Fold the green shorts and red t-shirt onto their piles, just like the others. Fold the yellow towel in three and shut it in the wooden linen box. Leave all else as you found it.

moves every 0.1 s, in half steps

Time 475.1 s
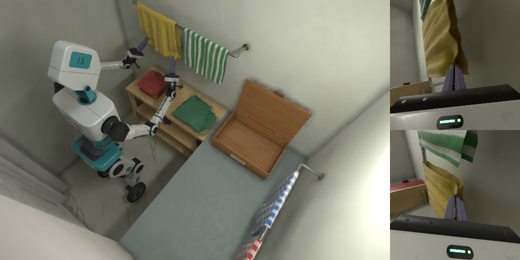C559 R473783566505431572545566560003e439840450 L425782605567431527544566561003e316811552

R494456479487498509500 L486460477487500509500
R494446477487498511500 L486450475485500511500
R496440478487500509500 L490444473487502509500e447476506
R498438480489500507500 L494442475489502509500e461474505
R501436482489500509500 L498440478489500509500e470478504
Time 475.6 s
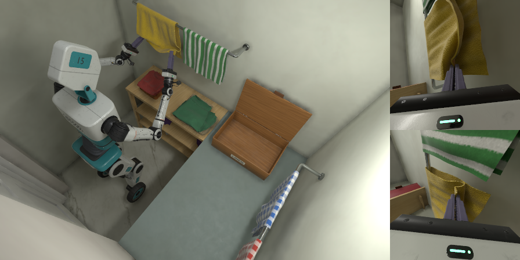C559 R472768560510441580538577552003e446841441 L422767598573441534538577552003e302806554

R503434482489500509500 L498436480489500509500e476478504
R501434482489500507500 L497436482489500507500e482474505
R501436482489500507500 L497436482489500507500e485466507
R501434484487500509500 L497438484487500509500e487452509
R501434486487500509500 L497436486487500509500
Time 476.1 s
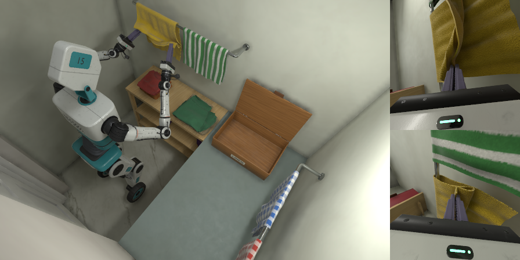C559 R472749555515451586532585543003e462830438 L422749593577450540532584543003e296797555

R499434486487500509500 L497436488487502511500
R499436488487500511500e544430502 L499438490485500511500
R497434490485500509500e538428507 L499436490485500511500
R497434490485498509500e533424509 L497436490485500511500
R497434488487500511500e527422510 L495438492485500511500
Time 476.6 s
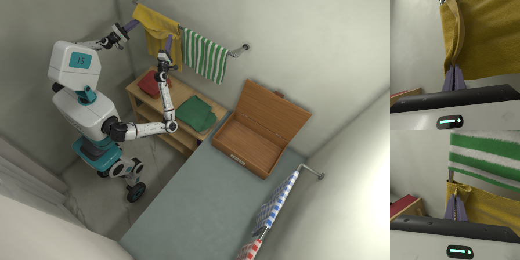C559 R472731552518464591523592532003e473810439 L421731589581463545524592532003e293777556

R495436488485500511500 L495438490483500513500
R491436485485500511500 L493436489483500513500
R489438483485500511500 L491438483485500511500
R484440481487500509500 L486440479485500511500
R482440474487500509500 L482442474485500511500
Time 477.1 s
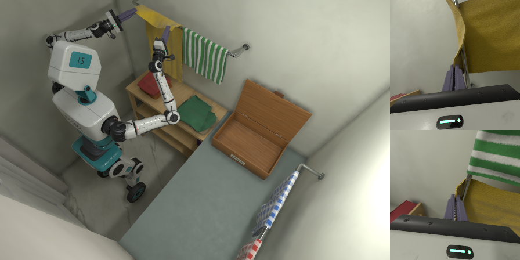C559 R469716548521477595515597520003e477789442 L419716586584477549515597520003e290754550

R479442468487500509500 L479444468487500509500
R475444466489500509500 L477446466487500509500
R473448464489500509500 L475450466487500509500e483446462
R471452462489500507500 L473454462487500509500e483454462
R469458457487500507500 L467458457487500509500e485464469
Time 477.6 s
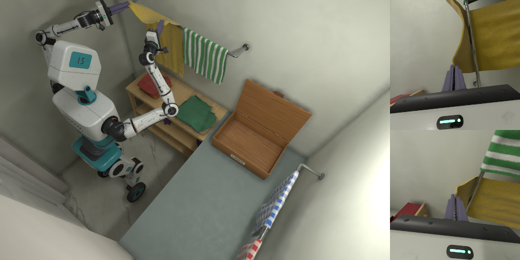C559 R462700538523491597506599508003e476771444 L411700575585491551506600508003e286739540

R468462453487500509500 L466464453487500509500e484472473
R462470449489500509500 L464472449487500509500e484476475
R460478447489500509500 L462478445489500509500
R460482447491500507500 L460482445489500507500e487494489
R460484447492500505500 L458486444492500505500e490502495
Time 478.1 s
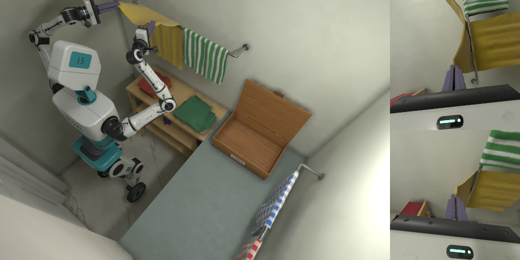C559 R452693523523502597499600498003e473757442 L400693561586502552499600498003e282734534

R458486444492500505500 L460488447492500505500e492502497
R458488444494500505500 L458488444492500505500e494498496
R458490444494500505500 L458488444494500505500e496498498
R458492444492500505500 L458490444494500505500e498496496
R457492442494500505500e486456471 L458494444492500505500e500496496
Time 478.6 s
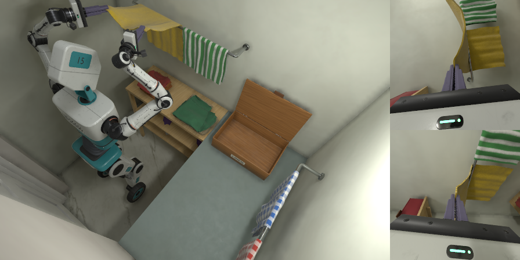C559 R440690508523510597494599492003e469746440 L389690545585509551494599491003e280734533

R457494442494500503500e492454451 L459494442494500505500e500494494
R459494442494500503500e491452443 L461494443494500505500e504492494
R459496442494498505500e489454441 L459496442494500505500e505490492
R458498444494498505500e487458441 L458498444494500505500e508490495
R460498447494500503500e483462442 L460498447494500503500e509488493
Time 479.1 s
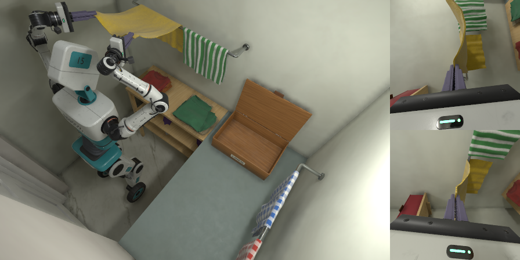C559 R428689492522516596490599486003e466734425 L378689529585516550490599486003e281732532

R468498455494500503500e484470451 L468500455494500503500e509488493
R473500464e487478459 L475500464496500504500e510490495
R482502476498498502500e490486469 L484500477e508492497
R489502485498498502500e494492479 L491500487498500502500
Re497494490 L495500494
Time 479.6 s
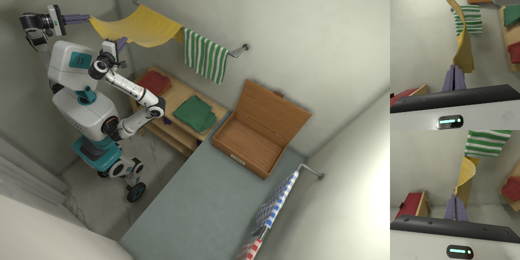C559 R423689484521519596488598483003e463728414 L372689522585519550488598483003e283730530

L498500498
R500500500
hold
hold
B499500500
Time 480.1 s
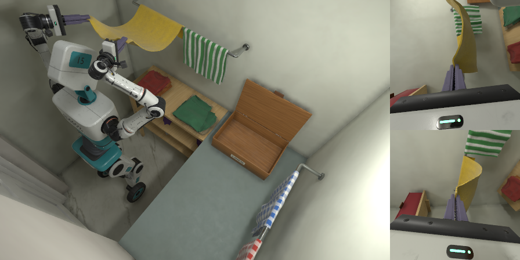C559 R423689484521519596488598483003e463728414 L372689522585519550488598483003e282730530

B491500500
B476500500
B461500500
B452500499
B450500499
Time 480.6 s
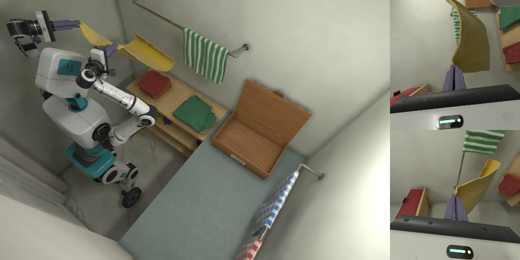C559 R412689469521519596488598484003e454728402 L361689507585519550488598483003e274730518

B456500500
B468500500
B485500500
hold
hold
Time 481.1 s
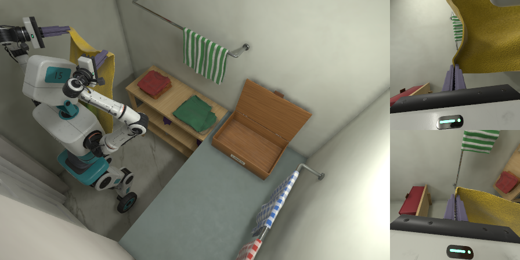C559 R406689461521519596488598483003e445728390 L355689498585519550488598483003e265730507

hold
hold
hold
hold
hold
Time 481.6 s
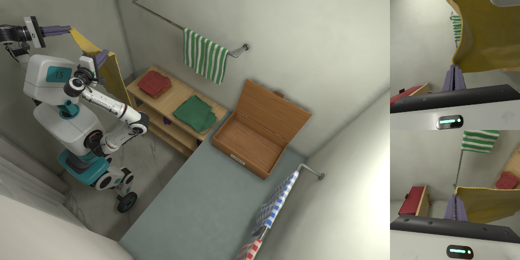C559 R406689461521519596488598483003e446728390 L355689499585519550488598483003e265730507

hold
hold
hold
hold
hold
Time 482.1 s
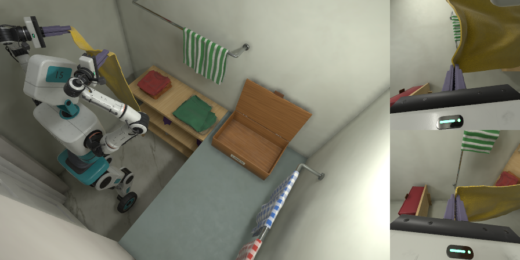C559 R406689461521519596488598483003e446728390 L355689498585519550488598483003e265730507

hold
hold
hold
hold
hold
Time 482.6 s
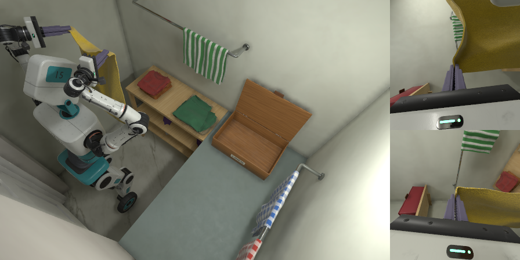C559 R406689461521519596488598483003e446728390 L355689498585519550488598483003e265730507

hold
hold
hold
hold
hold
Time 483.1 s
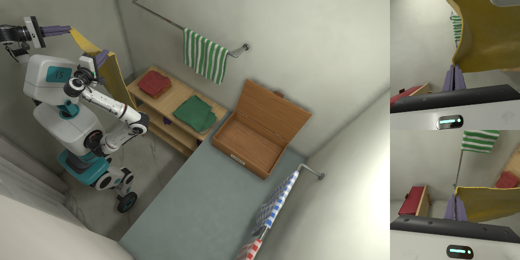C559 R406689461521519596488598483003e446728390 L355689498585519550488598483003e265730507

hold
hold
hold
hold
hold
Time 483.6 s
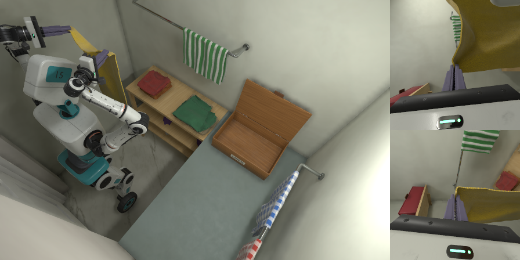C559 R406689461521519596488598483003e446728390 L355689498585519550488598483003e265730507

hold
hold
hold
hold
hold
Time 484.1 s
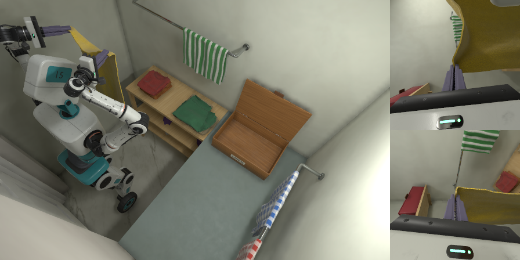C559 R406689461521519596488598483003e446728390 L355689498585519550488598483003e265730507

B501500499
B503500495
B505500488
B508500481
B511500474
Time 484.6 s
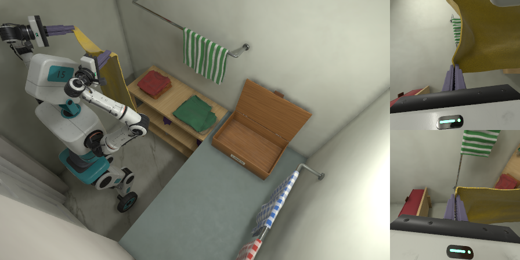C559 R409689460526519595488598484003e446728388 L360689499587519546487598484003e270730511

L502500500 B513499468
R502500500 B516499461
B518499456
B521499450
B523499445
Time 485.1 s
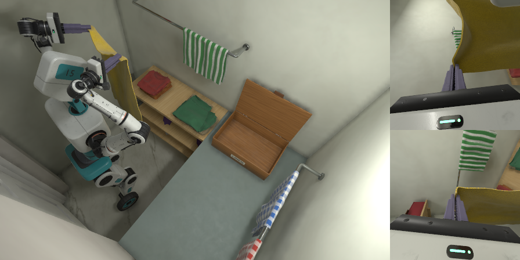C559 R423689454541519589485598486003e447728378 L381689501593519531485598486003e292730527

L502500500 B525499440
B526499436
B528498431
R500500498 B530498428
L502500498 B531498425
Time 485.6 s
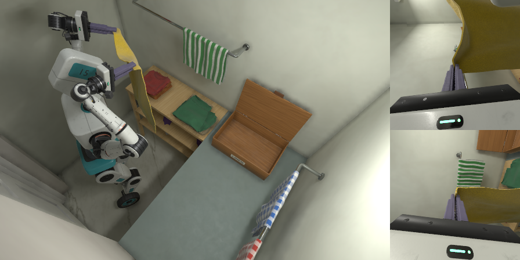C559 R442689440563519576482598491003e446728361 L414689497598519506482598490003e333729544

B532498422
B533497420
L500500498 B534497418
B534497417
B535498417
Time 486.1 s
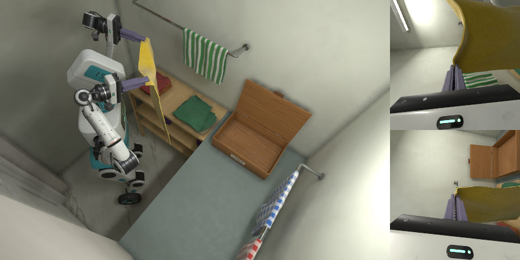C559 R459689419583519553480598497003e438728342 L450689481595519475480598496003e387729551

B534498418
B534498418
B533497419
B533497421
B532498423
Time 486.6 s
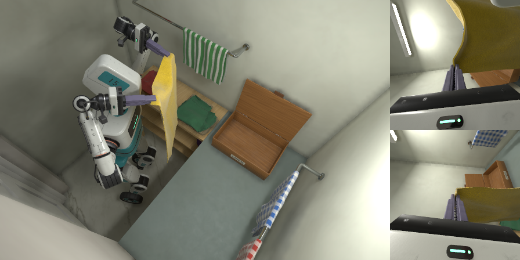C559 R468689395594519527480598502003e425728326 L477689458584519449479598502003e441729541

B531498426
B529498430
B527498433
B526499437
B524499442
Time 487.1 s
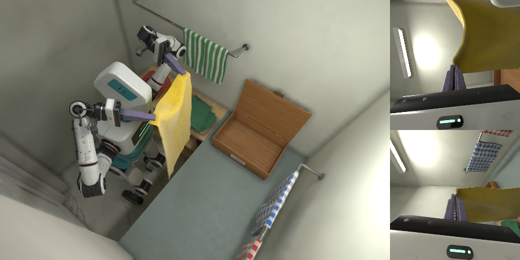C559 R470689370598519499481598508003e411728317 L496689427566519427481598508003e483729519

B522499448
B520499453
B517499458
L500500502 B514499464
R500500502 B512500471
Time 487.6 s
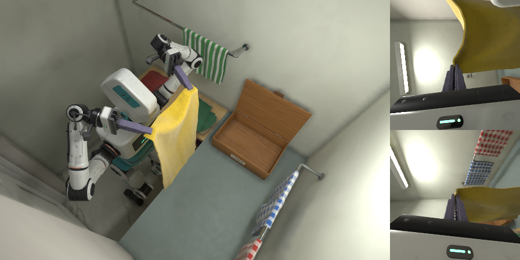C559 R468689355597519483483598511003e400728313 L503689408553519418482598511003e506729499

B510500477
B507500484
L500500502 B504500491
hold
hold
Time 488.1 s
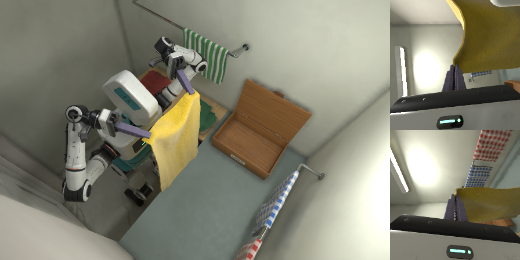C559 R467689352596519479483598512003e397728312 L505689403550519415483598512003e513730493

hold
hold
hold
hold
hold
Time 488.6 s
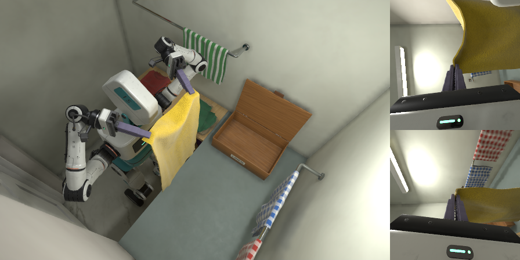C559 R467689352596519479483598512003e397728312 L505689403550519415483598512003e513730493

hold
hold
hold
hold
hold
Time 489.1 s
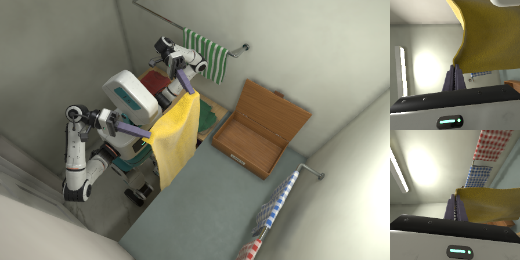C559 R467689352596519479483598512003e397728312 L505689403550519415483598512003e513730493

hold
hold
hold
hold
hold
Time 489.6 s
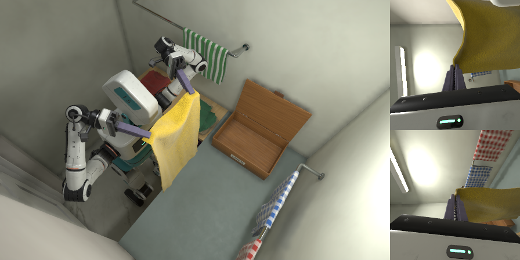C559 R467689352596519479483598512003e397728312 L505689403550519415483598512003e513730493

hold
hold
hold
hold
hold
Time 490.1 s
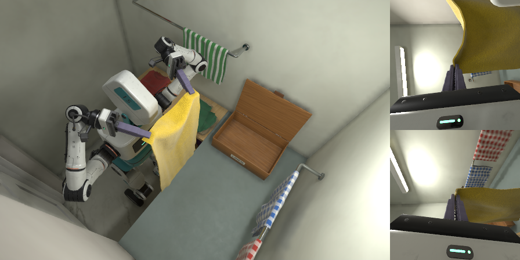C559 R467689352596519479483598512003e397728312 L505689403550519415483598512003e513730493

hold
hold
hold
hold
hold
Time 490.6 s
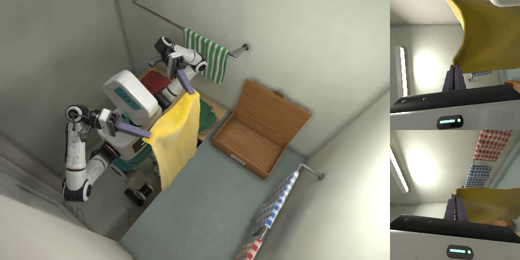C559 R467689352596519479483598512003e397728312 L505689403550519415483598512003e513730493

hold
hold
hold
hold
hold
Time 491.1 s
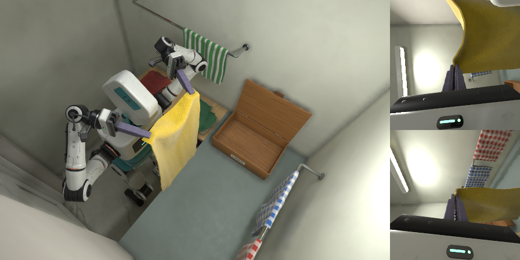C559 R467689352596519479483598512003e397728312 L505689403550519415483598512003e513730493

hold
hold
hold
hold
R500504500 L500506502
R500512502500502502500e486500499 L502512502502500500500
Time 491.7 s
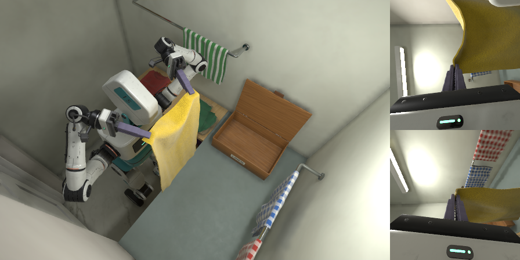C559 R467690352596519479483598512003e397728312 L505690403550519415483598512003e513730493

R502522504502504504500e478498500 L504522504504498502500
R502532504504506504500e486500501 L503532508506496504500
R502542506503506506500e496502498 L503544510506496504500
R502550506503508508500e498500498 L505552510507494507500
R503556506503508510500e486498501 L507556511509494507500
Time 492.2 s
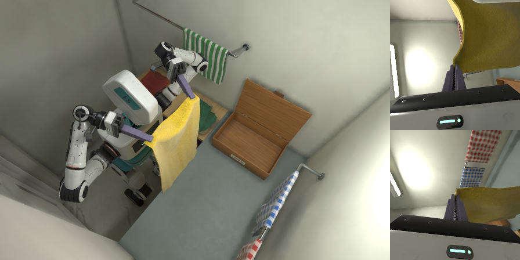C559 R468701354593525474478596515003e394728312 L506701405553525419478596516003e515733496

R503560506505508510500e482498503 L507560511509494507500
R502560504505510510500e492498503 L505560510509494507500
R502558504505510510500 L505560508509494509500
R502560502505508512500 L505560506509494509500
R504560500505508512500e496498502 L506560504509494509500
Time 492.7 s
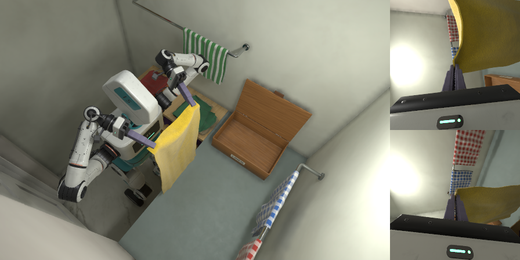C559 R468716355588534468471593521003e392728312 L507716408555534423472594521003e516737499

R510558497505506512500e486498501 L512558497511496509500
R517552491507502511500e495508492 L519554491511498511500
R525550484509500511500e509516485 L525550484509498511500
R530548480507502511500 L530548480507498511500
R530546478507502511500 L530546480507498511500
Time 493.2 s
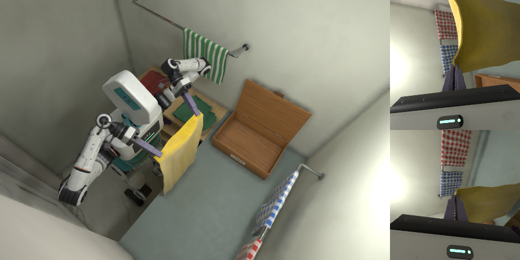C559 R474731351583545467463589528003e392730310 L513731405553545428462588528003e520742499

R530544480507500511500 L530544480507500509500
R530542478505500508500 L530542476507500507500
R532542475505500508500 L532542475507498507500
R534538475505500508500 L532538475507498509500e510510495
R534536475505502508500 L534538475505500508500
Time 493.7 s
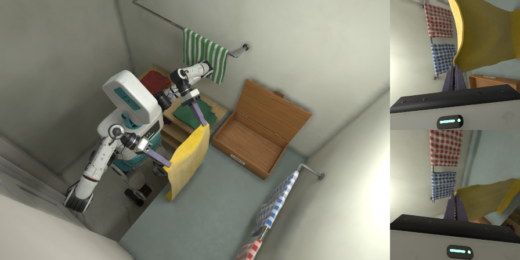C559 R484744345578555470454583533003e397736305 L523744397550555433455583534003e524746497

R534536475503502506500 L536536475505500506500
R536536473503500506500 L536536475505500506500
R534536473505500506500 L534534473505500506500
R534536473505502506500e511516491 L534536475505498506500
R534536475503500506500e511516493 L534536475505498506500
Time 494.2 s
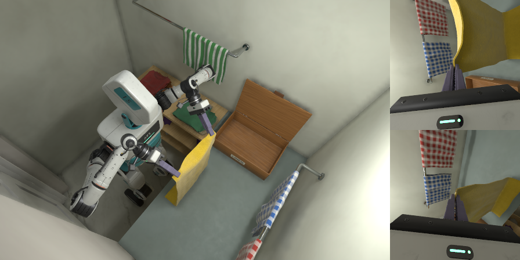C559 R493753338574561472450578537003e401741302 L532753391547560435450578537003e527750494

R534538475503500506500 L534538475504500504500
R534538475504500504500e519528488 L534538475504500504500
R532538475e519530488 L534538477
R532536475502500502500e513526489 L532536475502500502500
R532538475 L532538477502500502500
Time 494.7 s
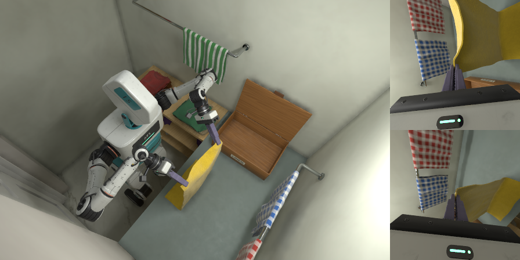C559 R502763331571565473447575539003e406748299 L541763384545564437447575539003e531754491

R534538477502500502500 L532538475502500502500
R534538475 L534538475502500502500
R534538475502500502500 L534538477502500502500
R532540475502500502500 L532540477502500504500e507510493
R532538477502500502500 L532538475
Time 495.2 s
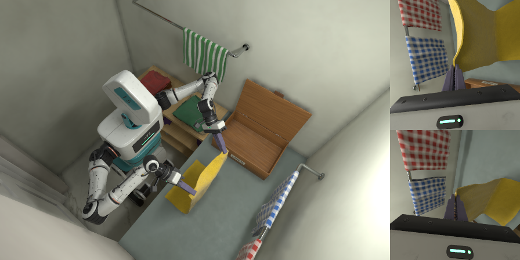C559 R512775323570567474445573540003e409755297 L552775377543567439445573541003e533758487

R532538475502500502500 L532538475502500502500
R532540475502500502500 L532540477
R532538477502500502500 L532540477502500502500
R532538477502500502500 L534538477502500502500
R532540477502500502500 L532540477502500504500
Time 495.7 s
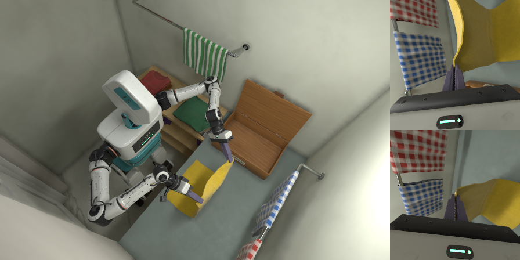C559 R522786317568569476443571542003e413761296 L561786370541569440443571542003e536762483

R532540475502500502500e512516499 L532540477
R532540475e514512501 L532538477502500502500
R532538477 L532538475500500500500
R532540477 L532540475
R532538475498500496500 L532540477498500498500
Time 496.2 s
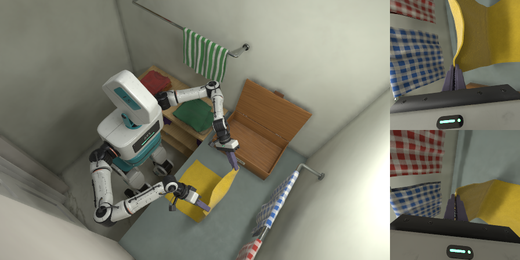C559 R530796311567570476442570542003e418765296 L569796364540569440443570543003e538766477

R532538475496500496500 L534538477496500496500
R532538477496500496500 L532538477496498496500
R532540477496500496500 L532540477496500496500e503510486
R532540475498500496500 L532540475496500496500e503512484
R532538475498500496500 L534536475496500496500
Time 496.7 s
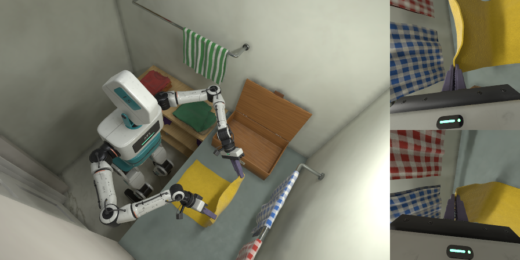C559 R540808303570567475445573540003e421772296 L579808356543566438446574540003e539771473

R532538477496500496500 L532540477498500496500
R532540477496500496500 L532540477498500496500
R532540477497500494500 L532540477496500496500
R532540477 L530538476496500496500
R530538476496500496500 L530538476496500496500
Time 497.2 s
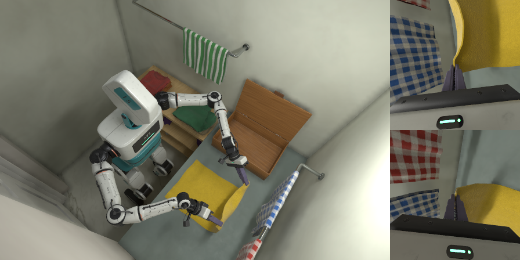C559 R549819296573563473448576538003e426779298 L588819349545563436448577539003e540777466

R530536476496500496500 L530536478496500496500
R526532482498500496500 L526532482
R519524486498500496500e512506505 L519524486498500498500
R513516491e508504505 L513516491498498498500e501510492
R506508495 L508510495e500504494
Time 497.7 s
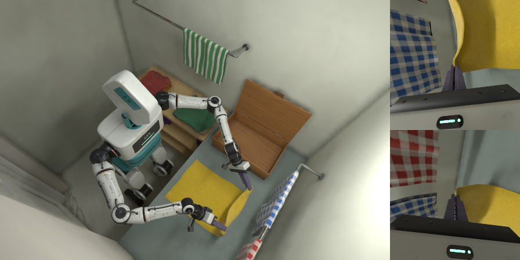C559 R555826293574561472450578537003e430783300 L594826345547560436450578537003e541782461

R502504496 Le500502498
R500502498498500500500
L500498500
hold
L500500500498500498500
